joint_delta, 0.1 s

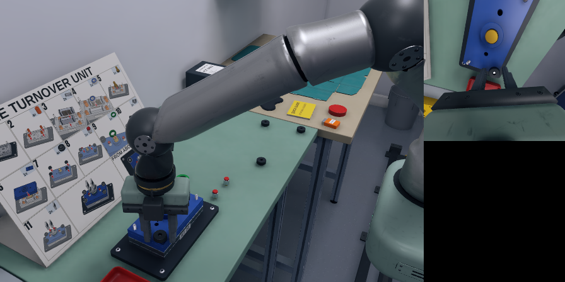R joints -65 48 -36 84 31 58 85, 480 400 927, 0 0 -100, -90 -44 0, 35. Torso joints 536. Base. Camera 157 808 1467, 39 -74 -54, -88 -48 1

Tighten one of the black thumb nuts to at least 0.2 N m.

R534482558499446487240500 B500500500
